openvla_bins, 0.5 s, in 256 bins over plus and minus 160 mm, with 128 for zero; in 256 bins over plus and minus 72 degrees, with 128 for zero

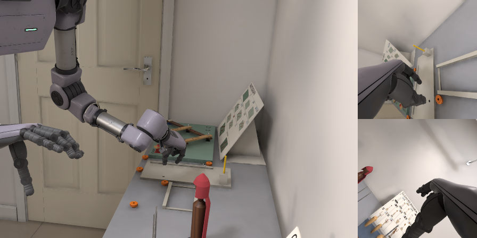R -240 99 757, 61 79 -2, 79 -61 -6, 96, tips 15 -12 123, 26 105 124, 5 106 125, -16 106 122, -40 102 103. L -28 146 1405, -21 73 66, -86 18 -47, 17, tips 15 -24 127, 22 -70 128, 5 -43 84, -11 -40 66, -27 -38 59. Base. Camera 690, 6 -95 -31

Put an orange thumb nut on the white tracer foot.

128 128 128 128 128 128 255 128 128 128 128 128 128 128 128 128 128 128 128 128 128 128 128 128 128 128 128 128 255 128 147 125 130 110 125 128 84 148 128 128 128 128 128 128 128 128 128
